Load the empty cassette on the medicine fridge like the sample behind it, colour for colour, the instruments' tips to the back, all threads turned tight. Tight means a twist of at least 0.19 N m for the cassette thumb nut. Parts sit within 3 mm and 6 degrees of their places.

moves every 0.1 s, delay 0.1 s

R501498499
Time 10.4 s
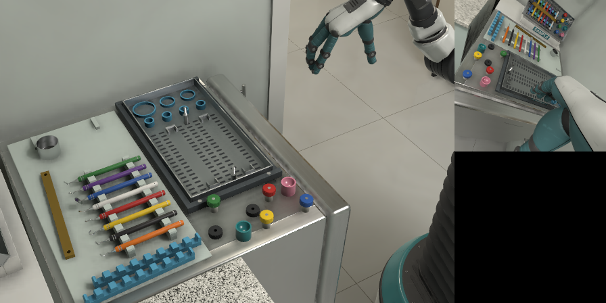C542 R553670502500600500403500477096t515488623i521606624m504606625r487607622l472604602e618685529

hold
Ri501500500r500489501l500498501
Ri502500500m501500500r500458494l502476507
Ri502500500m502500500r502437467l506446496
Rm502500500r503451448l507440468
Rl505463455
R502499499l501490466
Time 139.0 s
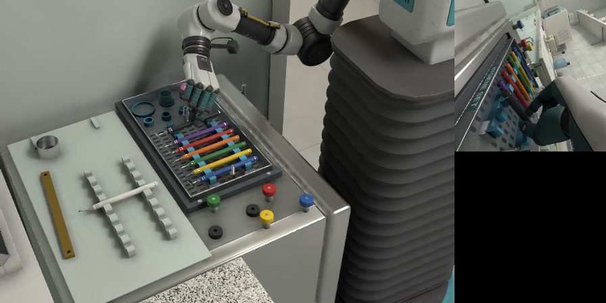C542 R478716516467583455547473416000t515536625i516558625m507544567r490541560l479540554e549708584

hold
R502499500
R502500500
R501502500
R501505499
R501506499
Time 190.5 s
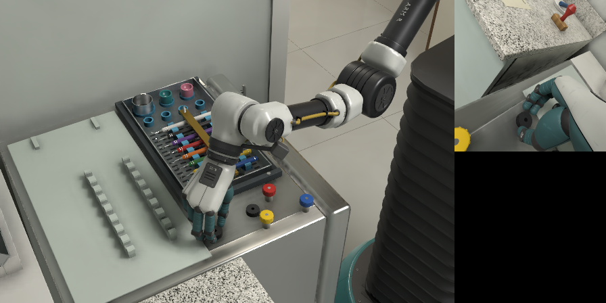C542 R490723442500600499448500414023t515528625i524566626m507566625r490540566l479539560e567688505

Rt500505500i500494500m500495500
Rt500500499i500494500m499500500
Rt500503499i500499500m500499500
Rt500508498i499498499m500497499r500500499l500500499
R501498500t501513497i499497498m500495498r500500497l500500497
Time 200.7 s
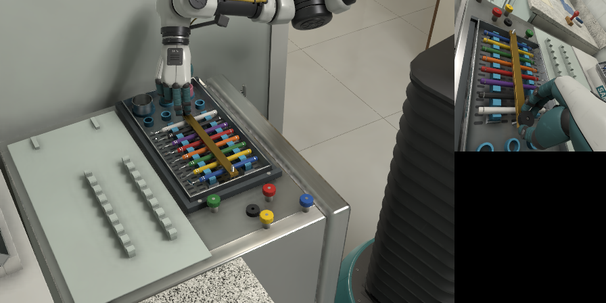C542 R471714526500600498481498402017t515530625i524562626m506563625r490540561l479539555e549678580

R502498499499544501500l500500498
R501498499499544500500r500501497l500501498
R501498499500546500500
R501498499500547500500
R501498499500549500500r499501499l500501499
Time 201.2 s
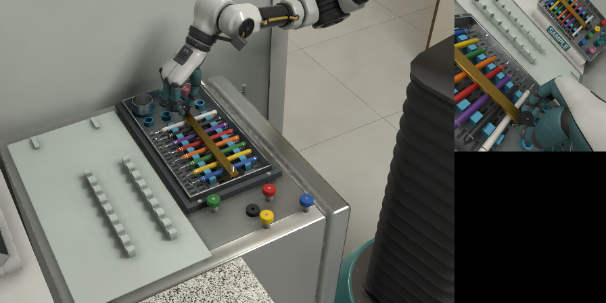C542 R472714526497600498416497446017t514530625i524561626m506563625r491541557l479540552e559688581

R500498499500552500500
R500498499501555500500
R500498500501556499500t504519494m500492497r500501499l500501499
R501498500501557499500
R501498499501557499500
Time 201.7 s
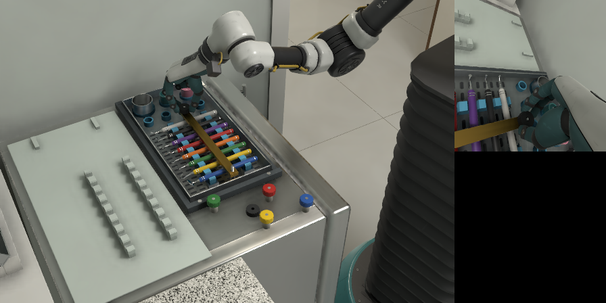C542 R471714526497600500408497539017t515529625i524561626m506562625r490542556l478542551e561698547

R501498499501558499500
R501498499501555499500
R501497500501538499500
R501497500501522499500
hold
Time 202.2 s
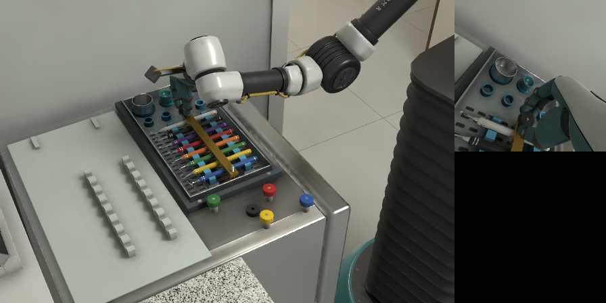C542 R471714526499600503469497595017t514529625i524560626m506562625r490542556l478542551e552687528

R502497500500503499500
hold
hold
R501497500500498500500t502510498i499496499m500496499
R501498500500493500500t499500500i500499500m500499500
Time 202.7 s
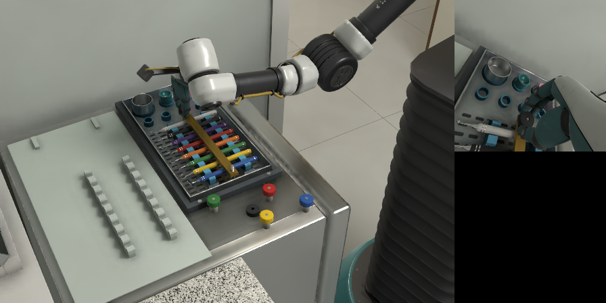C542 R471714526499600503474497596017t515529625i524561626m506562625r490542556l478542551e552687528

R501498500500474500500t500498500i500502500m500502500
R501498500500455500500t500496500i500504500m500504500
R502498500500446500500i500505500m500505500
R503498500500443500500m500502500
R502499500500443500500i500503500r500499502l500499502
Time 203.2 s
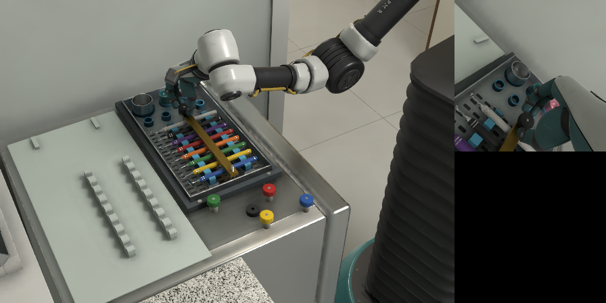C542 R471713526497600502420497560027t515524625i524565626m506567626r490542556l478542551e560698545

R502499499500444500500t500501499i500501499r500499504l500499503
R502498499500444500500t500502499r500497505l501498506
R502498499499446500500r500499506l500499504
R502498499499448499500l500500503
R502498499499451499500t500501500r500501503l500500502
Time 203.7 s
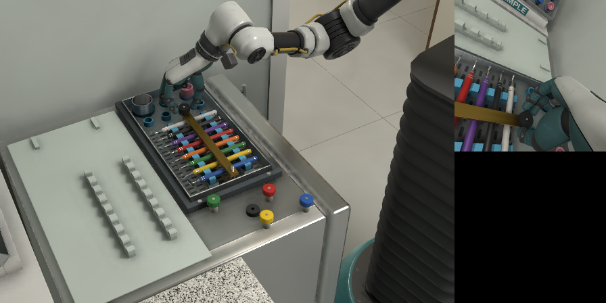C542 R471714526496600500406497465025t515526624i524567625m506566626r490540563l478540556e559689579

R501498500499454499500r500500502
R500498500499455499500r500500502l500500501
R500498500499456499500l500500501
R500498501499456500500
R501498500499455500500
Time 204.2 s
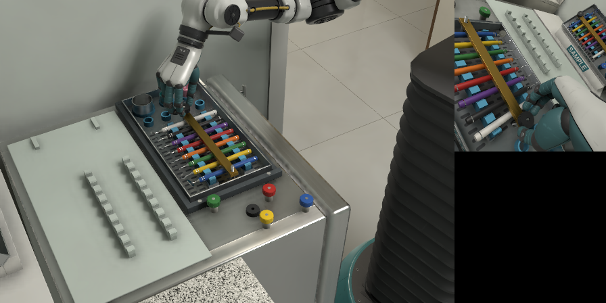C542 R471714526499600498462498407025t515527624i524567625m506566626r490540566l478540559e549678581

R501498500499456500500l501499501
R501498499500460500500
R501498499500463500500
R502498499500467500500t500505500i500496500m501495500
R503497499500476500500
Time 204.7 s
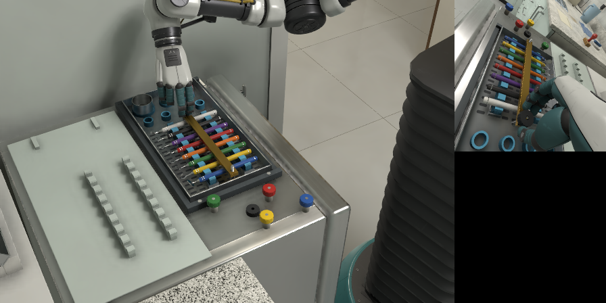C542 R471714526501600496535496406025t515527624i524567625m506566626r490540566l479539560e536669556

R503497500501486500500t500500499i500496500m500494500
R503498500501496501500t500500499i500496500
R502498501501506501500i500495500m500500499
R502498502501518501500t500501500i500495500
R502498502501527500500t501506499i499499499m500496498
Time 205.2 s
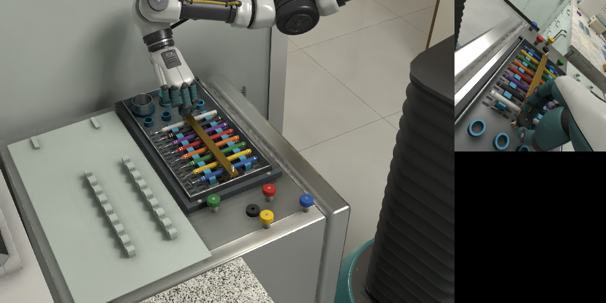C542 R471713525502600497545496411021t515526624i525562626m506562626r490540566l479539560e536669556

R502499501500531500500t501512498i498496498m499492498r500500497l500500498
R501499501500536500500t502516495i498494497m499489496
R501498501500541500500t501515496i499493498r500500497l501500497
R501499500500545500500t501514496m500489496r500500497
R501498500500545501500r500500497l501501497
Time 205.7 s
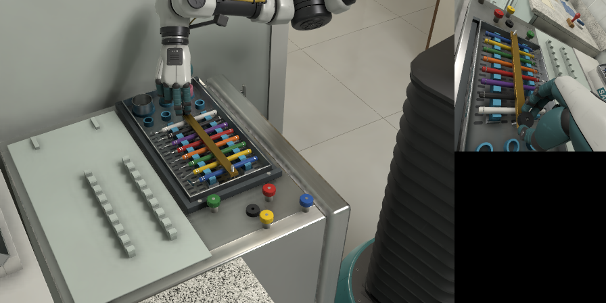C542 R471714526500600497483497402017t515529624i524561625m506562626r490540563l479539557e548678579

R502498500499544501500r500500497
R502498500499545501500
R502498499500547501500r500501497l500500498
R501498499500548500500
R501498499500550500500
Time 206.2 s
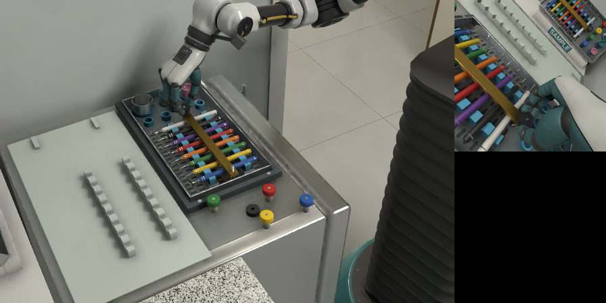C542 R471714526497600498417497445017t515529624i524561625m507562626r491541558l479540553e558688581

R501498500501552501500r499501498l500501498
R501498500501554501500
R501498500501556500500
R501498500501557500500r500502499l500501499
R502498499501557500500
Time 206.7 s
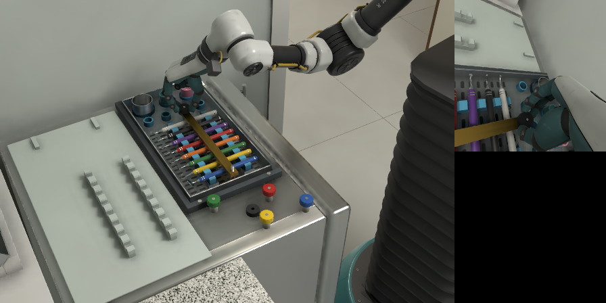C542 R471714526497600501407497537017t515528624i524560625m507561626r490542556l479541551e560698548

R502498499501558500500
R502498499501556500500
R502498499501541500500
R502498499501524501500
R502498499501510501500
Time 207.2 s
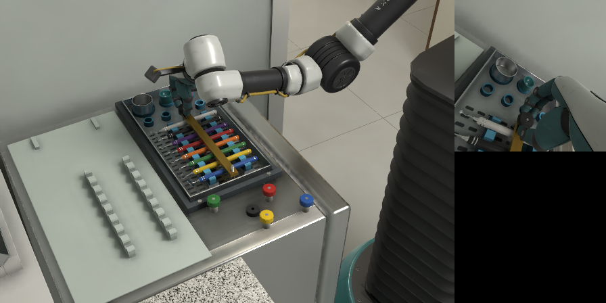C542 R471714526499600503469497595017t515528624i524560625m507561626r490543556l478542551e552687528

R502498499500504500500
hold
R501498499500500500500
Rt500512497i499496498m499492496
R501498499500498500500t500504499i500498499m500497499
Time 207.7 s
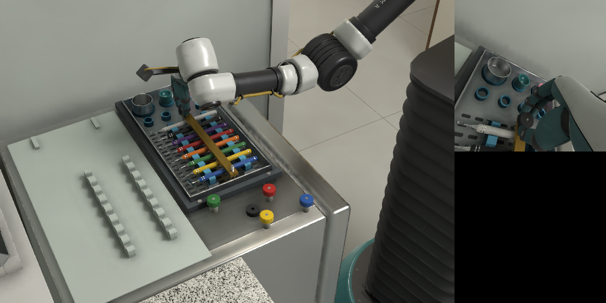C542 R471714526499600504474496597017t515528624i524560625m506561626r490543556l478542551e551686527

R501498499500494500500t500499500i500501500m500501500
R501498499500476501500t500497500i500503500m500503500
R501498500499457501500t500497500
R502498501500446500500i500502500
R502497501500444500500t500501500
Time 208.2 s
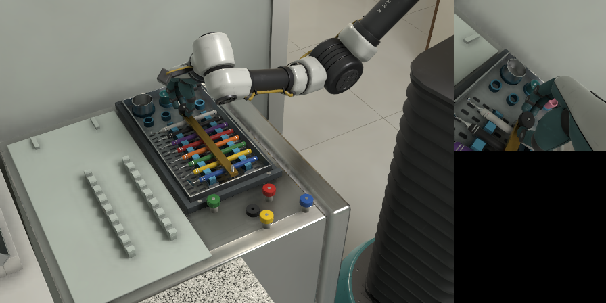C542 R471714526498600502428497570024t515525624i524564625m506565626r490543556l478542551e558696539

R502498500500444500500i500502500m500503500r500499501l500500501
R501498500500444501500r500498504l500498504
R501498500500445501500l500499503
R501498500499446500500
R501498500499449499500r500500502l501500502
